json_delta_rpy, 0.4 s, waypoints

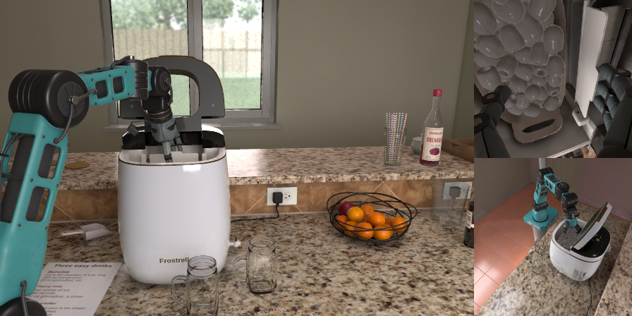R 503 -251 321, 32 -16 -93, 95 3 32, 89, tips 0 -53 122, 19 51 123, 0 51 123, -19 51 123. Camera -582 -349 600, 97 -7 -25, -7 -100 0

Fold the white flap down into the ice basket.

{"arm": {"position": {"x": -18.3, "y": -2.8, "z": -6.0}, "rotation": {"roll": 5.7, "pitch": 12.0, "yaw": 1.9}, "grip": 0.77, "thumb": {"thumb_x": 0.0, "thumb_y": 3.0, "thumb_z": 0.1}, "index": {"index_x": 0.0, "index_y": 0.0, "index_z": 1.0}, "middle": {"middle_x": 0.0, "middle_y": -4.1, "middle_z": 0.4}, "ring": {"ring_x": 0.0, "ring_y": -4.2, "ring_z": 0.4}}}
